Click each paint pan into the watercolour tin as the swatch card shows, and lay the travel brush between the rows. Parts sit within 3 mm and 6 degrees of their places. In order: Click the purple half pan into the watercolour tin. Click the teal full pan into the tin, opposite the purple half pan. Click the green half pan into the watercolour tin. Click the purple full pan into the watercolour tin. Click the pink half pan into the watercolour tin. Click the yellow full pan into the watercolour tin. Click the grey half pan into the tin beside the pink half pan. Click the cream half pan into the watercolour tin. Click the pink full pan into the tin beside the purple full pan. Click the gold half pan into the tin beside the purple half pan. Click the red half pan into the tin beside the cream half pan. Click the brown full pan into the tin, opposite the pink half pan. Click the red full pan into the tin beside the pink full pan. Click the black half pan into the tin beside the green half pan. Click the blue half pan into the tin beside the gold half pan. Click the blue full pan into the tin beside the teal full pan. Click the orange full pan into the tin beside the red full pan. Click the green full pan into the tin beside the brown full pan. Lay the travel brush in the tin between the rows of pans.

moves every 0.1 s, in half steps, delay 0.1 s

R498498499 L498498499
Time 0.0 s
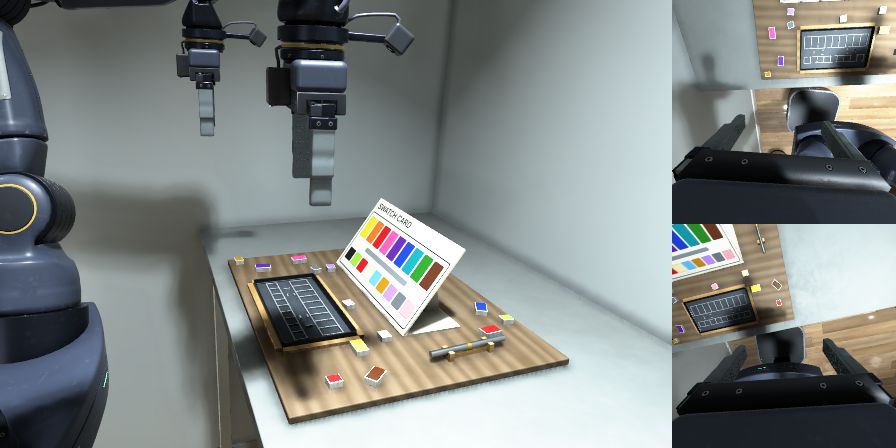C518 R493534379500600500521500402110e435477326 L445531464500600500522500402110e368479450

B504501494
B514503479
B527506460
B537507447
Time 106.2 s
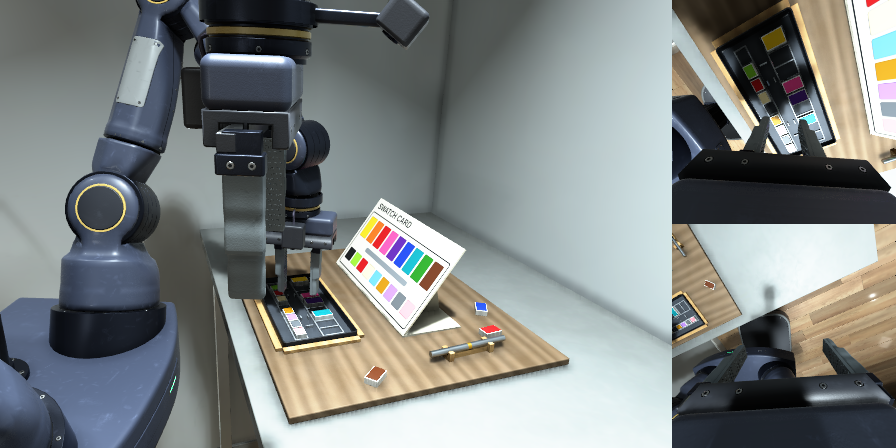C518 R487534329500600500500500400110e415478298 L489588425500600501595500468041e438481459

L538500446498586499500
L538498443500584500500
L538498443500586500500
L536500445498586499500
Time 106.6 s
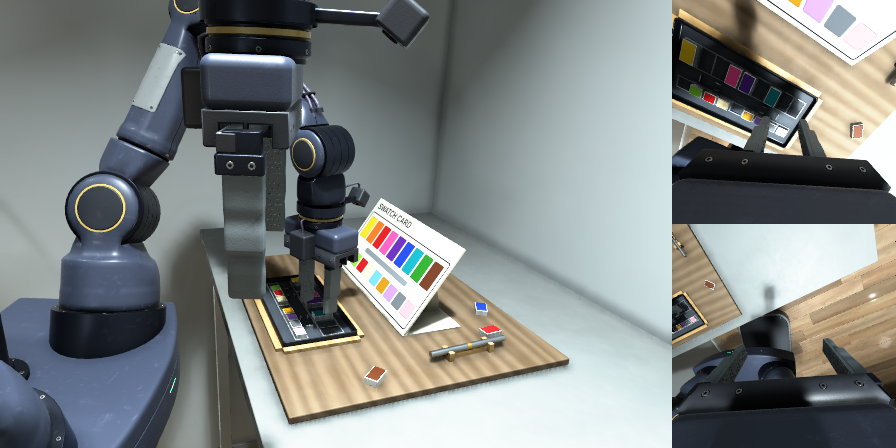C518 R487534329500600500500500400110e415478298 L498588413500600500557500418041e451485458

L536500445498586499500
L538500443500586500500e564534492
L536498445500586500500
L539500444500586500500
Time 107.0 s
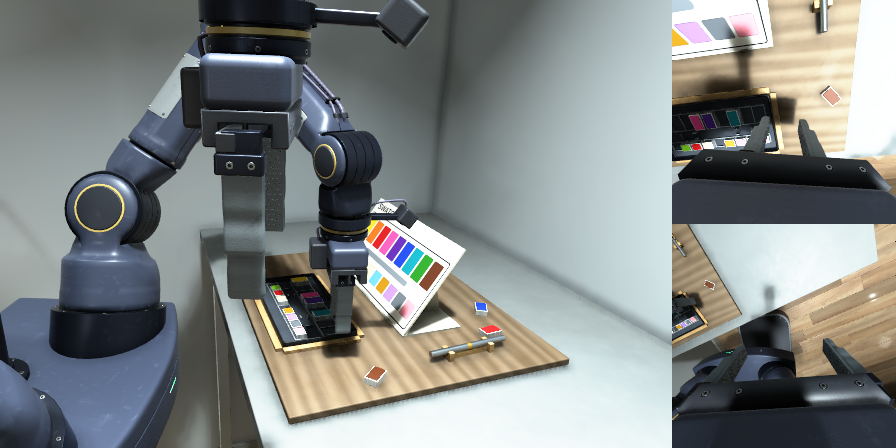C518 R487534329500600500500500400110e415478298 L506589402499600500498500400041e463492456

L540500443499578497500
L539502442498566499500
L532508452500544500500
L523514463500522500500
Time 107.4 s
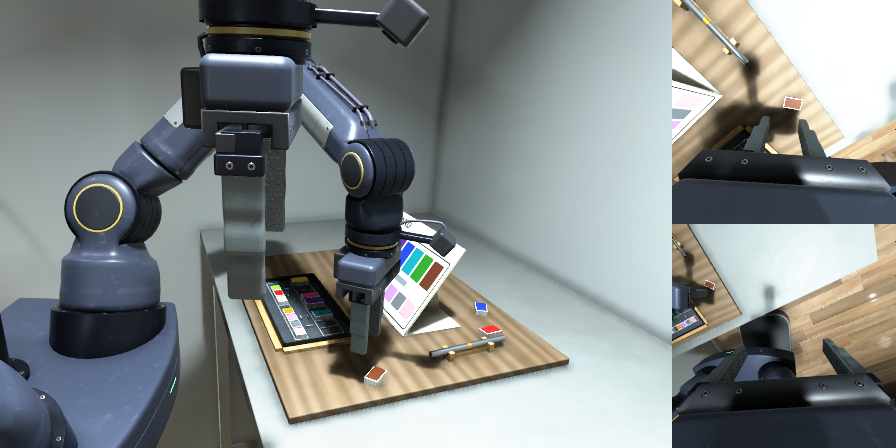C518 R487534329500600500500500400110e415478298 L514589390499600500453500412041e474499450

L513518480
L504516493
L500512500499500497500
L498508499
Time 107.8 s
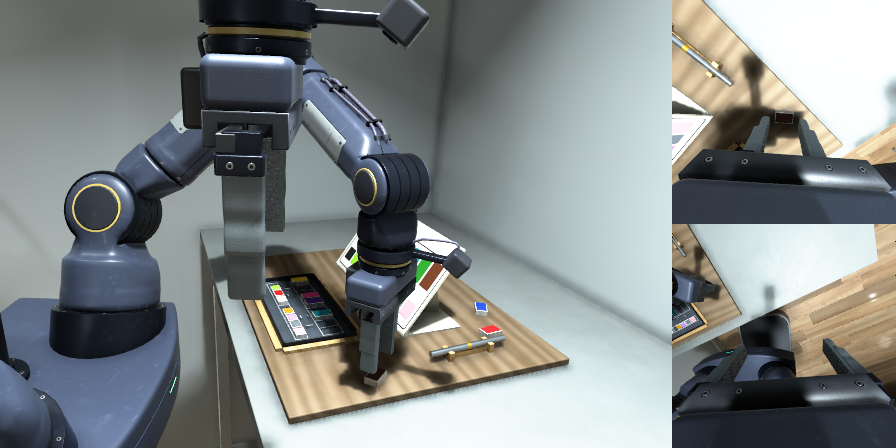C518 R487534329500600500500500400110e415478298 L516593387500600500450500414041e478502447

hold
L499500502
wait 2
L497508501
L496518502e511514502
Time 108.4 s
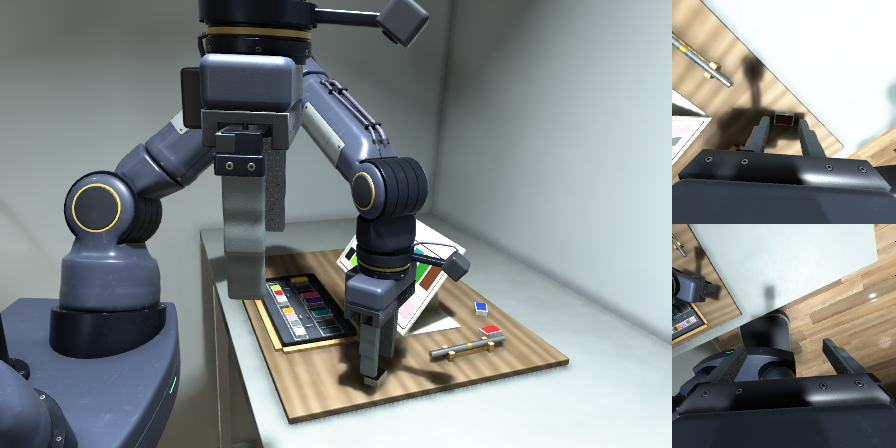C518 R487534329500600500500500400110e415478298 L516593387500600500450500414041e478502447

L496524502
L499520502
L498510499500500500500
hold
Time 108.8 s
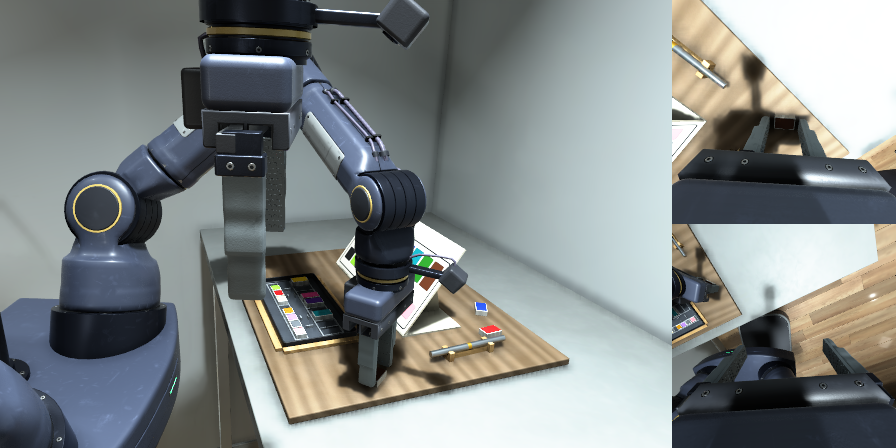C518 R487534329500600500500500400110e415479298 L516598387500600500450500413041e480504448

hold
L499500502500500500460
hold
hold
hold
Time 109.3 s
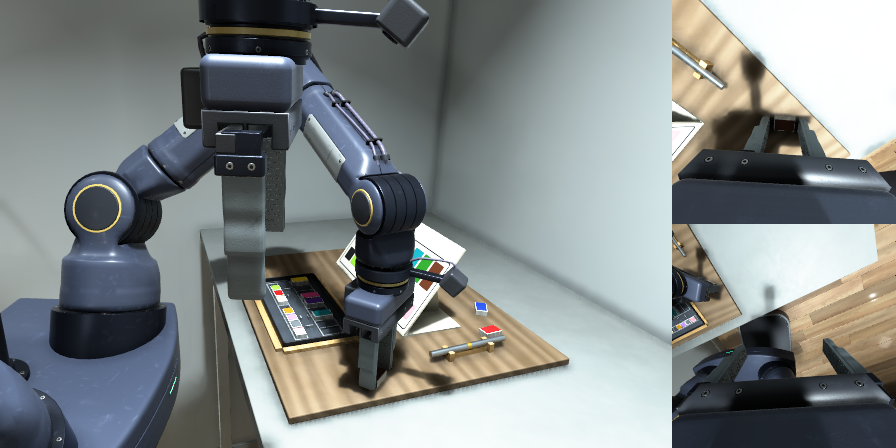C518 R487534329500600500500500400110e415479298 L516598387500600500450500413030e480504447

hold
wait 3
L497488501
L497474501
L494456506500506500500
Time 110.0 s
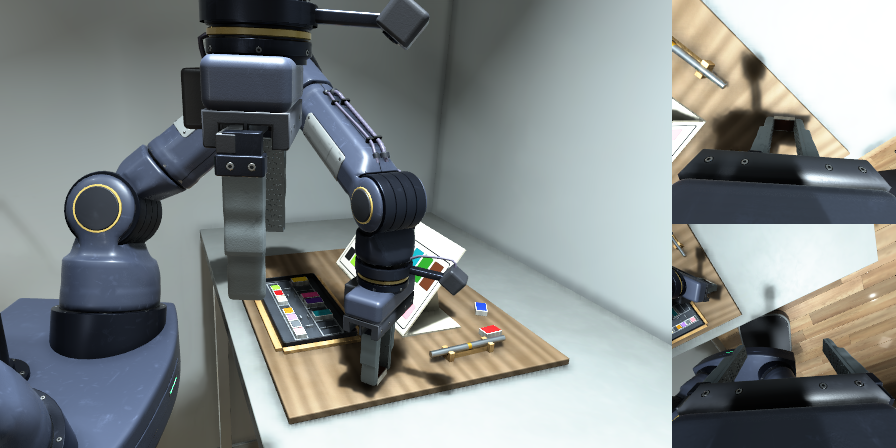C518 R487534329500600500500500400110e415479298 L516596387500600500450500413029e479503448

L491450515500514500500
L483462532500526500500
L474482545500534500500
L470494552500540500500
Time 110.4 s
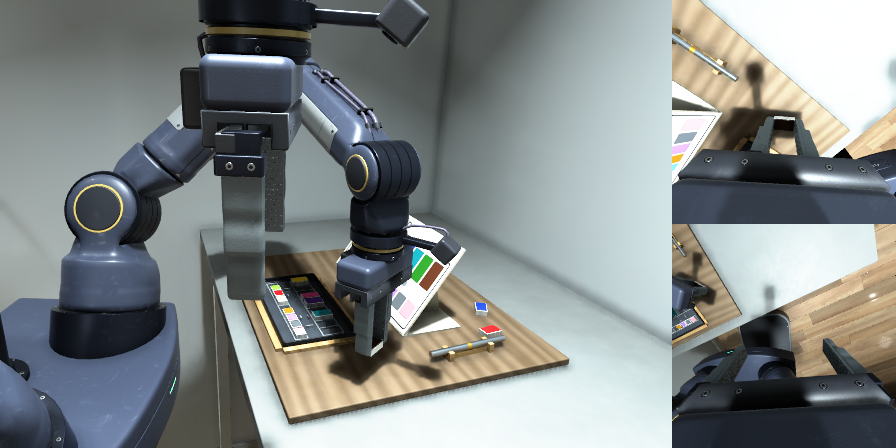C518 R487534329500600500500500400110e415479298 L512589393500600500436500423029e473499454

L470498552500540500500
L469500554502540501500
L469500554502540501500e468496544
L469500554500540500500
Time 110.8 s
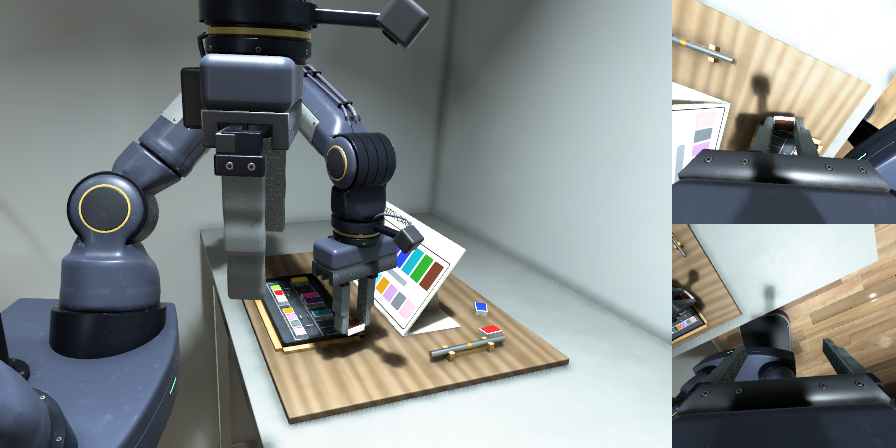C518 R487534329500600500500500400110e415479298 L506588404500600500416500445029e466497462

L470500552500540500500
L474508545500530500500
L480516537500518500500
L486522522500508500500
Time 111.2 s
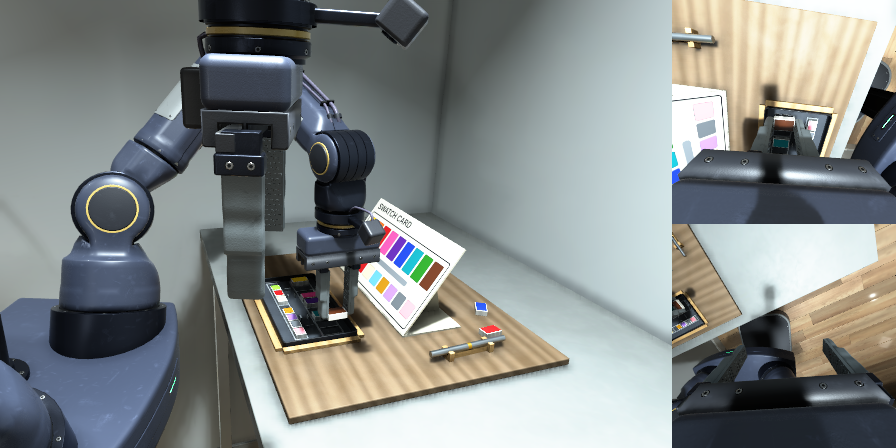C518 R487534329500600500500500400110e415479298 L501590414500600500406500465029e459496469

L495520508
L497514501
L498506499
L497502501
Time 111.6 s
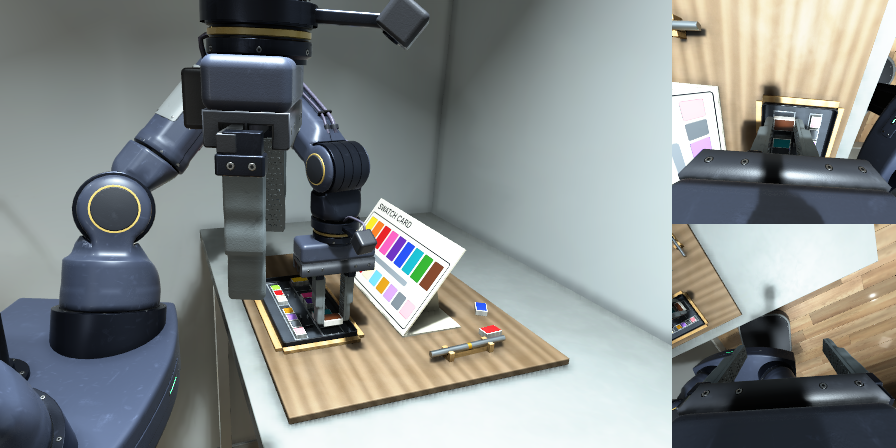C518 R487534329500600500500500400110e415479298 L501594415500600500406500466029e459497470

hold
hold
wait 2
L500504500
L500510500502500501500
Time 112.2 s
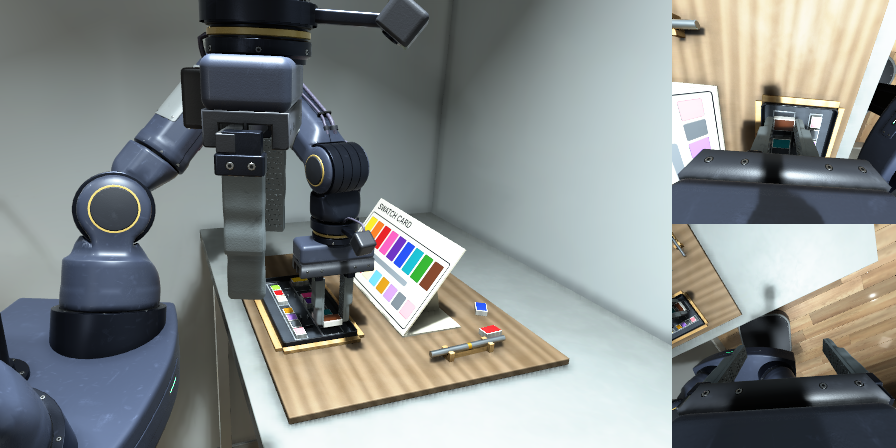C518 R487534329500600500500500400110e415479298 L501594415500600500406500466029e460497470

L498512499
L498512499
L498512499
L498512499
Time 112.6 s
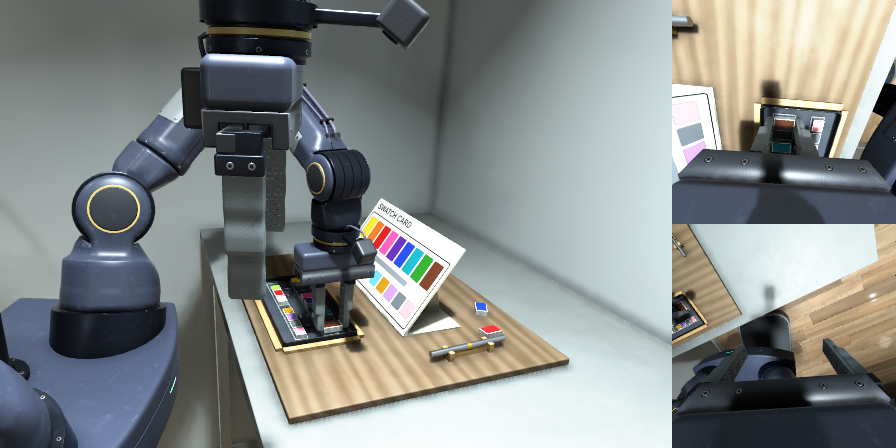C518 R487534329500600500500500400110e415479298 L501597415499600501406500466029e462498469

L497514501
L497520501
hold
L497520501
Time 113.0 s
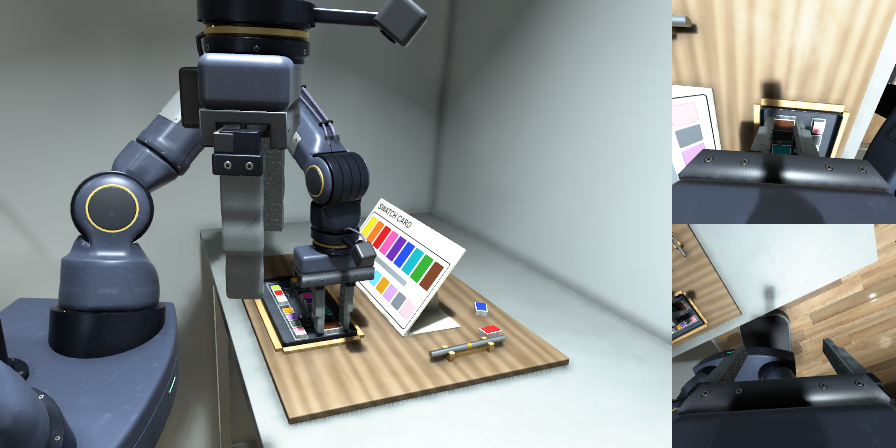C518 R487534329500600500500500400110e416478298 L501597415500600501406500466029e462498469

hold
R500498500
hold
L497520501
L496522502
hold
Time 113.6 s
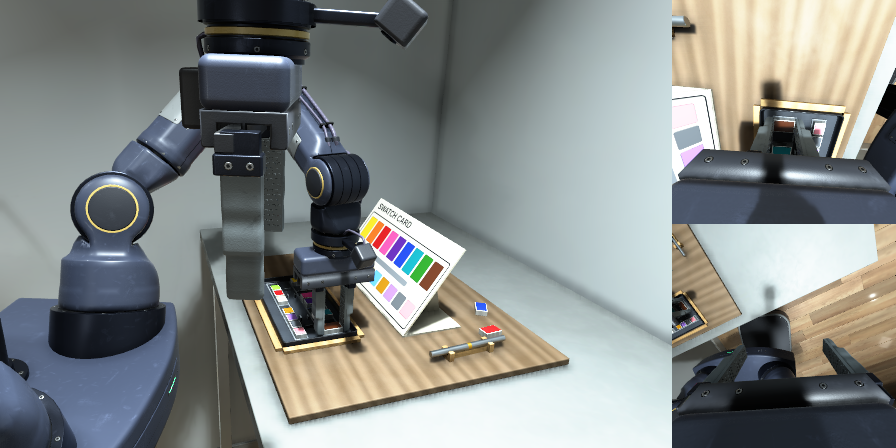C518 R487534329500600500500500400110e416479298 L501598415500600501406500466029e462499469

hold
L499510502
L498502499502500501510
L498500499502500501508
L498500499500500500500
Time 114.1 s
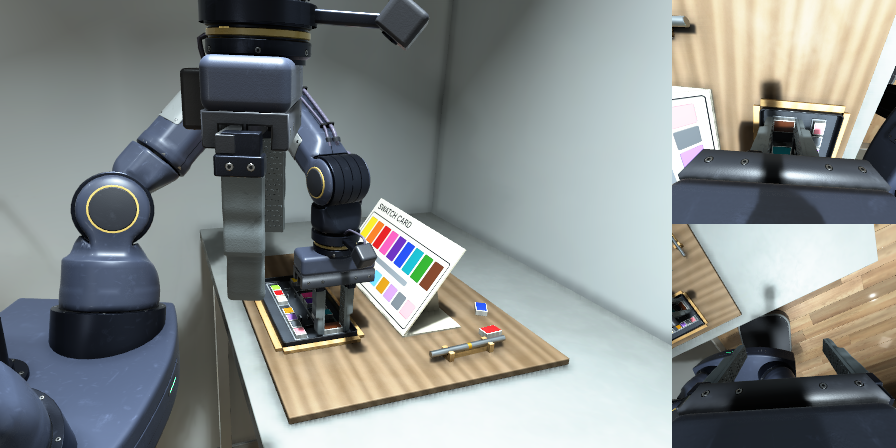C518 R487534329500600500500500400110e416479298 L501598415499600501406500466029e463499469

hold
L497498501
L497486501
L499476502
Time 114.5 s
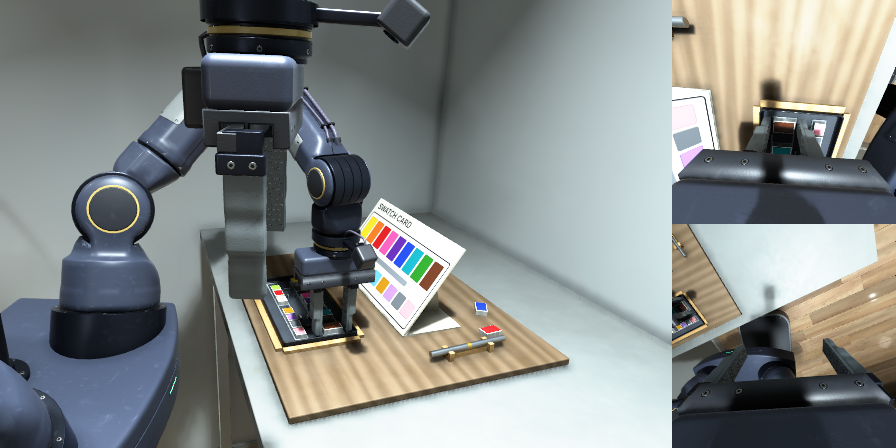C518 R487533329500600500500500400110e415479298 L501598415499600501406500466037e462498469

L499480502
L497492501498500499500
L497498501
hold
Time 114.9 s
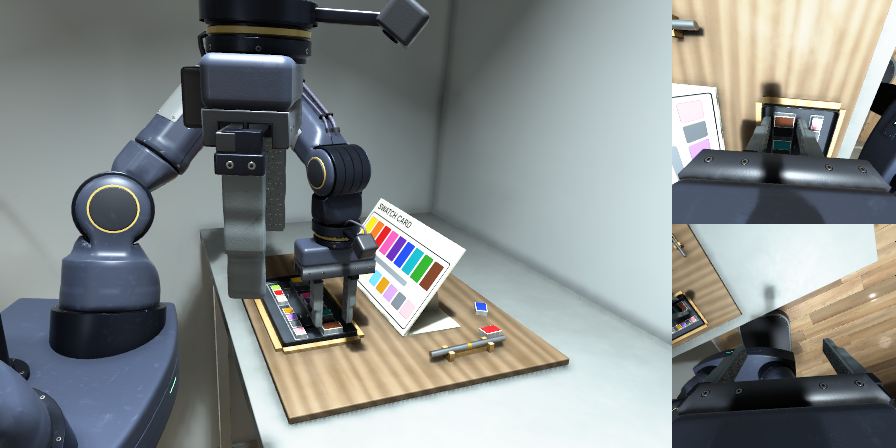C518 R487534329500600500500500400110e415479298 L501595415500600500406500466037e460497469

hold
L497500501500500500484
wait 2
L500498500
hold
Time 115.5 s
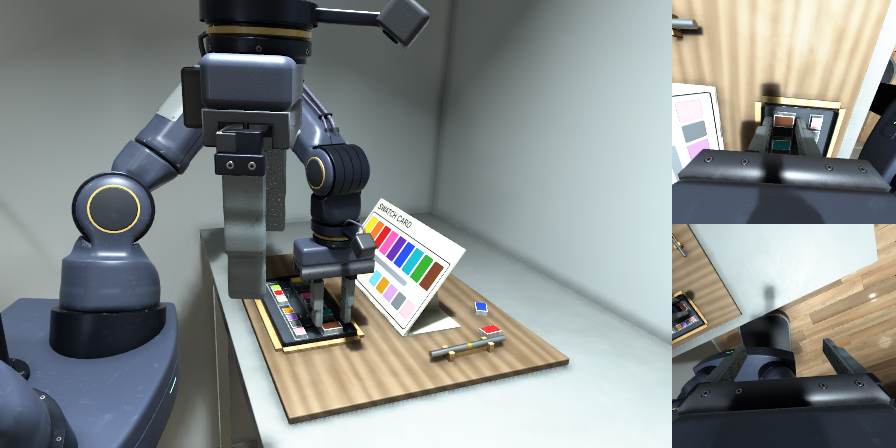C518 R487534329500600500500500400110e415479298 L501595415500600500406500466021e460497469

hold
hold
L497502501
L497506501
L498510499
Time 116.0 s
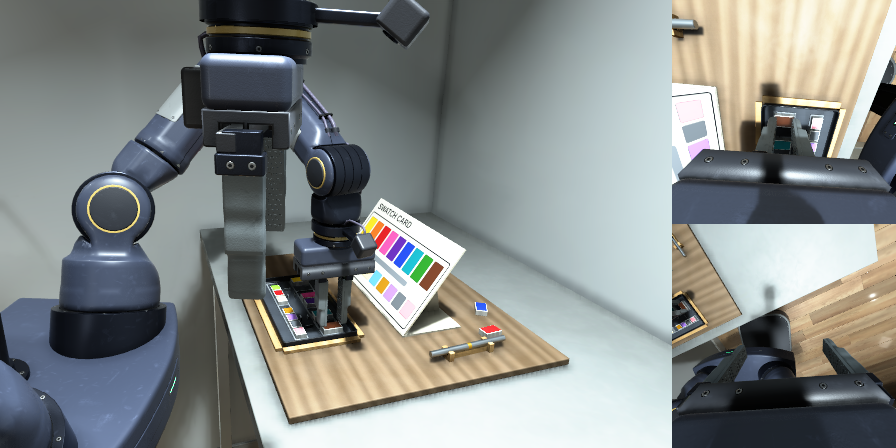C518 R487534329500600500500500400110e415479298 L501595415500600500406500466021e460497469

L498512499
L498512499e510510506
L497518501
L497522501
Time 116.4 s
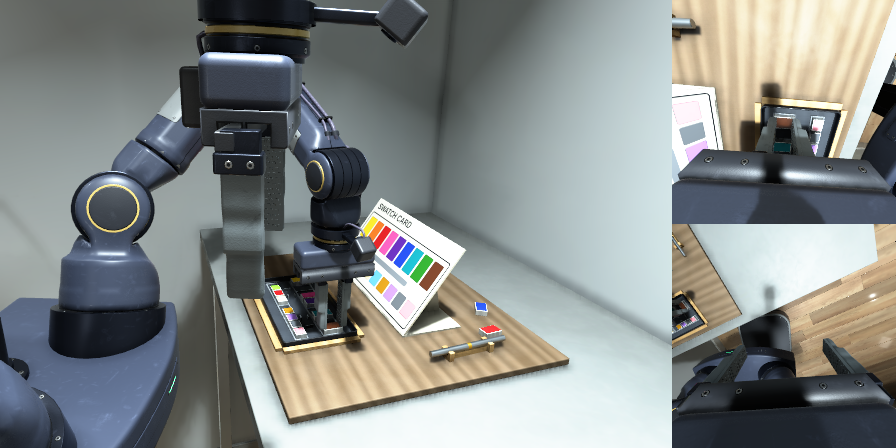C518 R487533329500600500501500400110e416478298 L501596415500600500406500466021e461498470

L497524501
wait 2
L498512499
L498500499
L498490499
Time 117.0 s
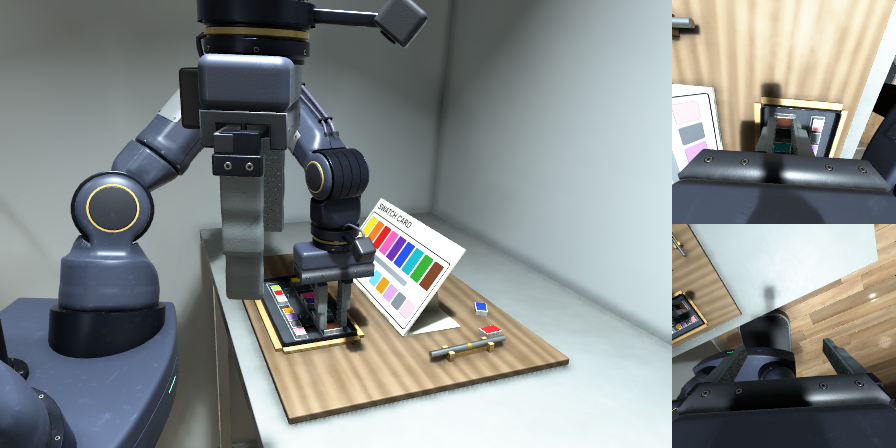C518 R487534329500600500500500400110e416479298 L501596415500600500406500466021e461498470

L498482499498500499520
L504476498
L512472496
L532470489502500501500
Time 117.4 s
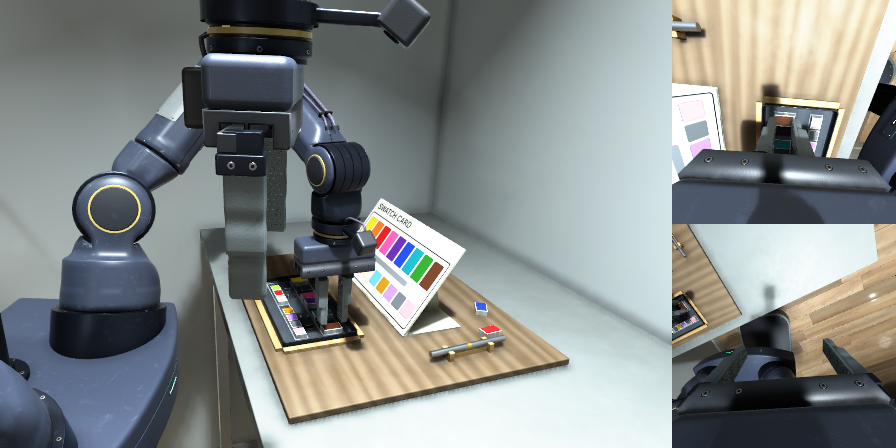C518 R487533329500600500500500400110e415479298 L502592415500600500406500466028e460497469

L555470483503498499500
L576472479504496500500
L592474477504496500500
L597482480505496503500e569542465
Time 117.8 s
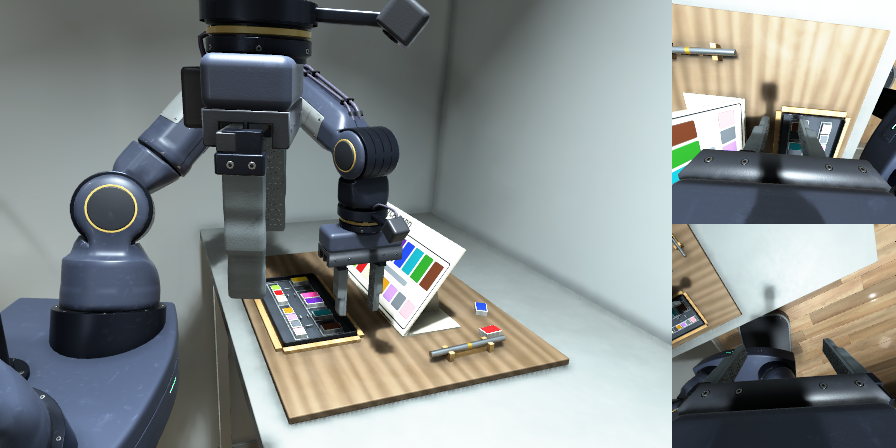C518 R487534329500600500500500400110e415478298 L515586411499600502407500464041e469501464

L601488485506496501500e567548459
L604494499506496501500e564550457
L603500512506496501500
L602508525504494500500
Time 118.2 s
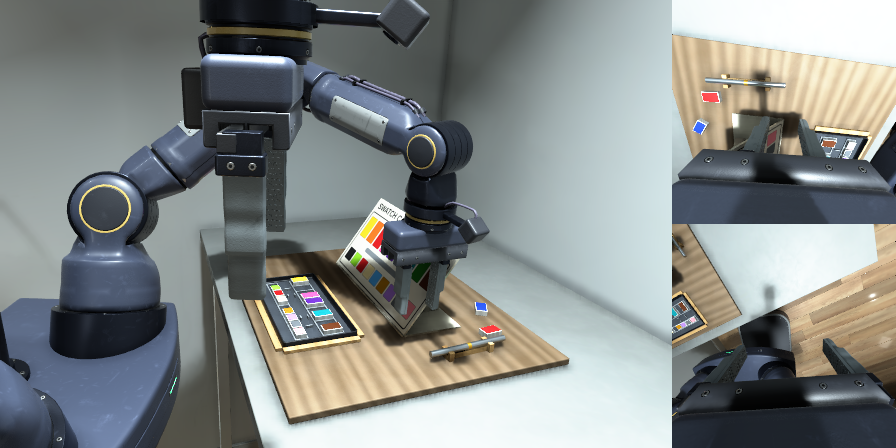C518 R487534329500600500500500400110e415479298 L536584409497600506408499462041e482511455

L599516531506496499500
L589520531506496499500
L576520529
L556520523503498499500
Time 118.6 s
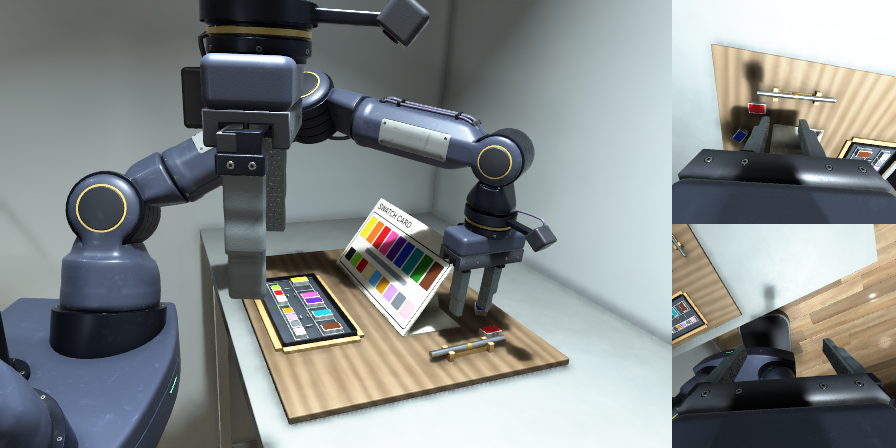C518 R487534329500600500500500400110e415479298 L556588415495599509409500459041e492522446

L534518517
L517516511
L508512505
L502508504
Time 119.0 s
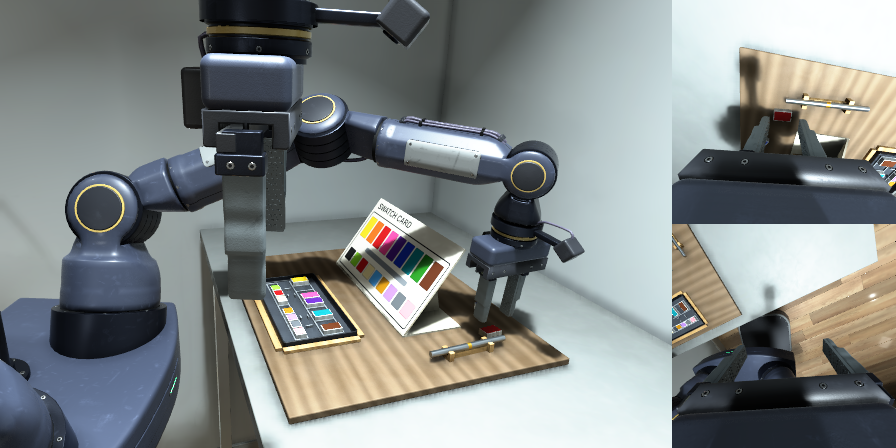C518 R487534329500600500500500400110e415479298 L563592418495599510409500458041e494527443

L499504502
L497502501
hold
hold
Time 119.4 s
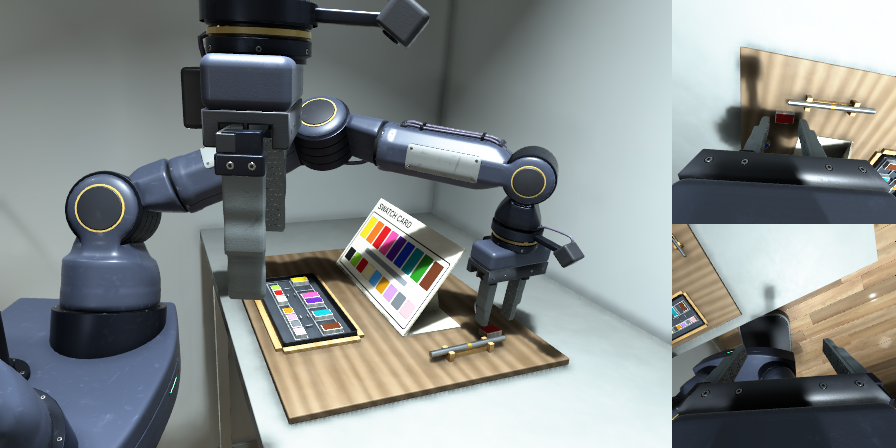C518 R487534329500600500500500400110e415479298 L563593418496599510409500458041e494527443

L496508502
L495518504
L495522504
L496520502
L497512501
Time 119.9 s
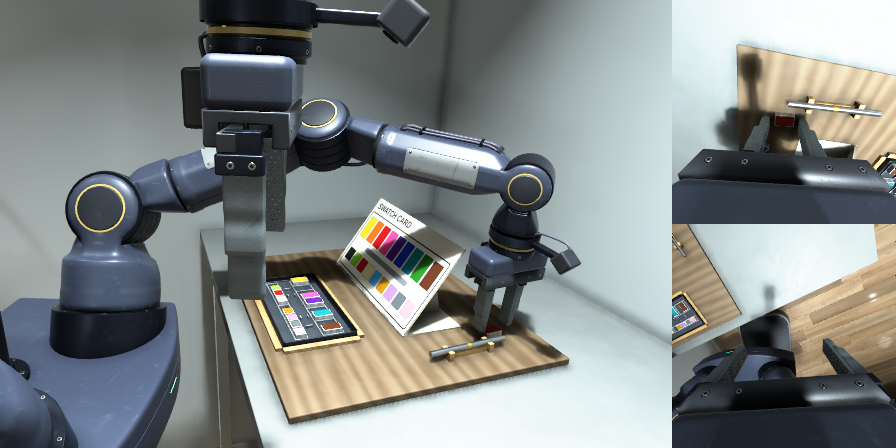C518 R487534329500600500500500400110e415479298 L563596418496599510409500458041e494528445

hold
hold
L497498501498500499460
L499500502
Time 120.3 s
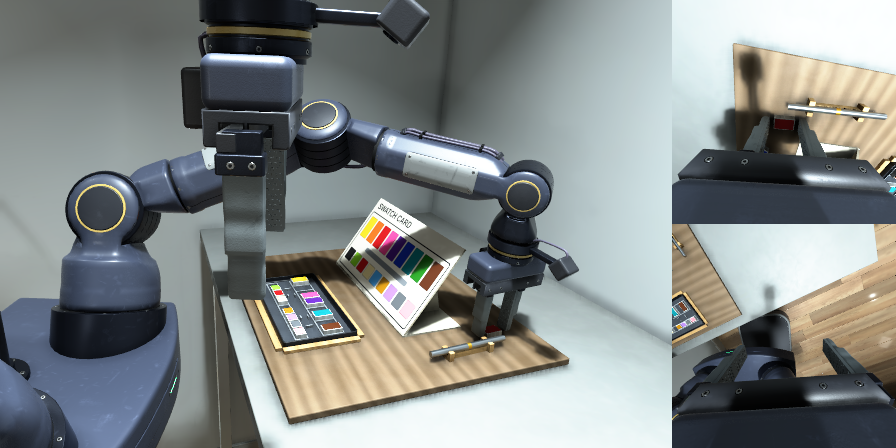C518 R487534329500600500500500400110e415479298 L563598418496599510409500458041e494528445

L499500502500500500500
hold
hold
hold
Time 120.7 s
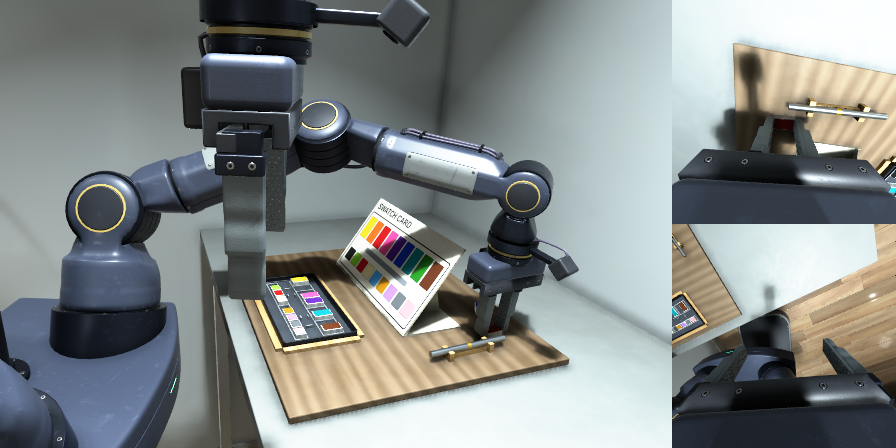C518 R487534329500600500500500400110e415479298 L563598418496599510409500458029e495528445

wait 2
L497488501
L496478500
L493472496e498494503
L485470493
L466462483
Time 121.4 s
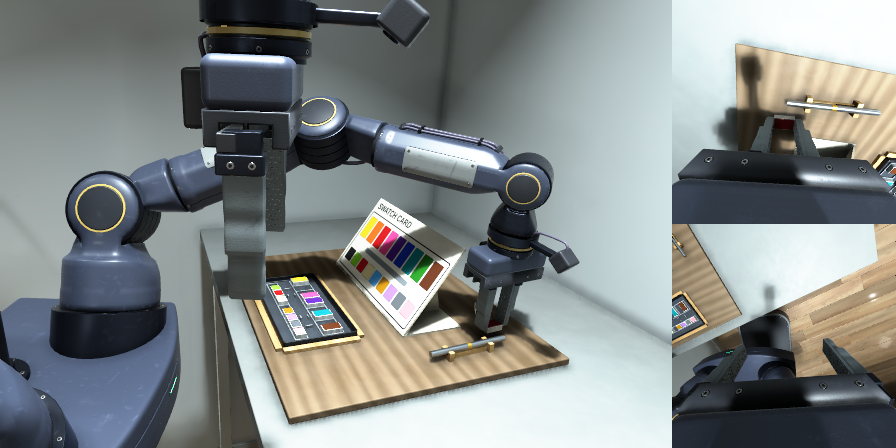C518 R487534329500600500500500400110e415478298 L562594418496599509409500458029e494526446

L443456474
L422456466500502500500
L406464465499504502500
L401472474499504502500
